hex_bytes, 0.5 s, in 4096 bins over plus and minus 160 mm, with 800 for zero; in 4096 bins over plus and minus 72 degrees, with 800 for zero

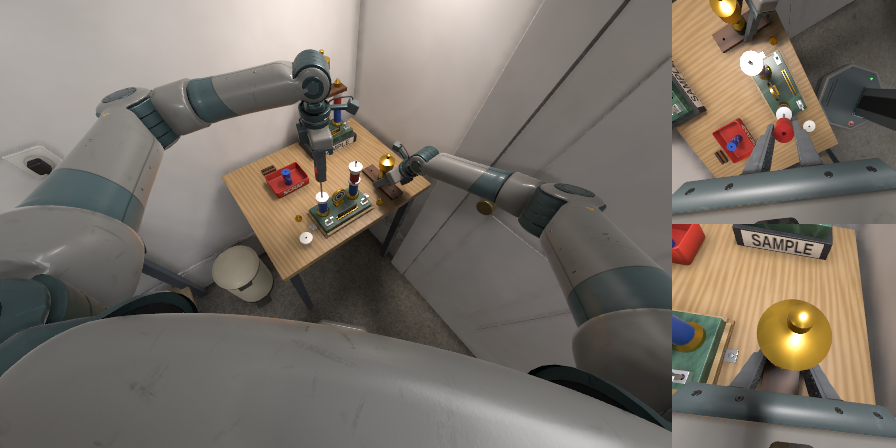R 190 710 623, -31 85 43, 81 0 58, 57. L -46 486 460, 0 100 0, 27 0 -96, 33. Base. Camera 729, 0 86 51, 100 0 0

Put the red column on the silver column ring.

800800800800800800A207F58028D97FF7FE5FBD28800800800
